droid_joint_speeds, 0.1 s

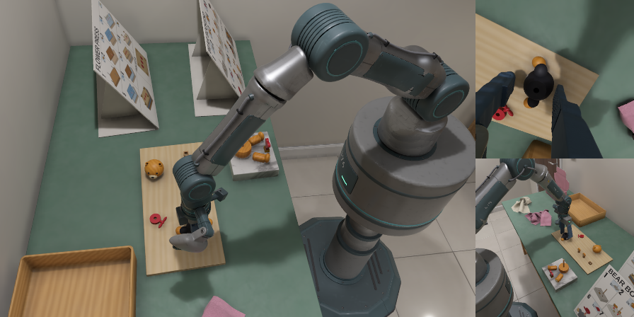R joints -20 53 88 0 39 4, 605 215 44, -1 0 -100, -28 96 0, 66. Torso joints 249. Base. Camera 585 723 970, -8 -63 -77, -100 6 5

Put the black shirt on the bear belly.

[0.01, 0.09, -0.02, 0.00, -0.07, -0.01, 0.26, 0.000, 0.000, 0.000, 0.00]
